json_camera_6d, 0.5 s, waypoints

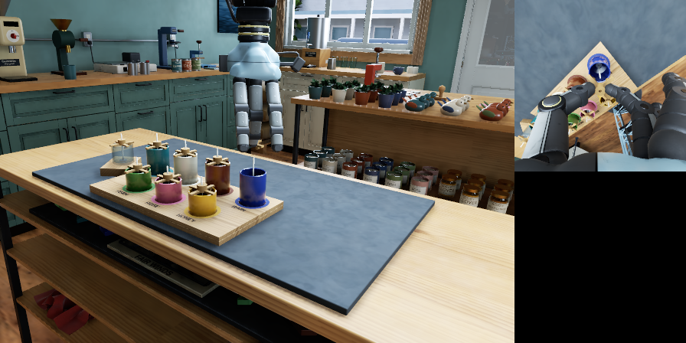R -11 -76 793, -2 96 28, 15 28 -95, 15, tips 0 -21 176, 30 109 168, 0 18 178, -30 110 168. Camera 365, 3 -95 -32
{"arm": {"position": [-0.011, -0.076, 0.793], "rotation": [0.988, -0.020, 0.151, 0.151, 0.285, -0.947], "gripper": 0.015, "thumb": [0.000, -0.021, 0.176], "index": [0.030, 0.109, 0.168], "middle": [0.000, 0.018, 0.178], "ring": [-0.030, 0.110, 0.168]}}

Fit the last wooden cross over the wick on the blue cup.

{"arm": {"position": [-0.004, -0.047, 0.804], "rotation": [0.985, -0.027, 0.172, 0.172, 0.284, -0.943], "gripper": 0.000, "thumb": [0.000, -0.018, 0.176], "index": [0.030, 0.110, 0.168], "middle": [0.000, 0.014, 0.177], "ring": [-0.030, 0.110, 0.167]}}
